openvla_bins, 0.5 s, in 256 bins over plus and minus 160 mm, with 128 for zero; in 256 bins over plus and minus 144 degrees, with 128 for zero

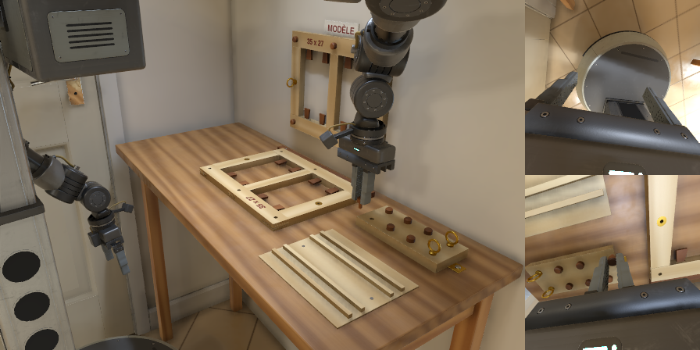R 202 43 897, 1 91 41, -54 -34 77, 14. L -412 248 1243, 18 92 36, 63 18 -76, 110. Base. Camera 1270, 0 -91 -41

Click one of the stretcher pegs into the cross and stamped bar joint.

39 106 167 128 128 128 1 128 128 128 128 128 128 255 128 128 128
